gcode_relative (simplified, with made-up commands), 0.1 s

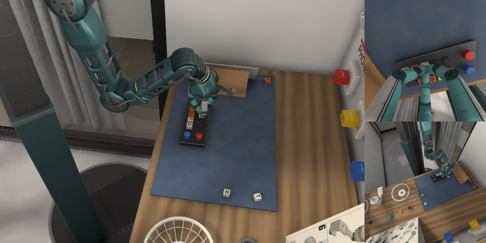R 360 -180 61, 0 0 -100, -100 -4 0, 0, tips 0 -8 153, 8 4 153, -7 4 153. Base. Camera -122 -846 932, 34 57 -75, 85 -53 -1

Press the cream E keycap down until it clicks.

G91 G1 X0.1 Y0.0 Z-1.1 A0.0 B0.0 C3.0 S0.0
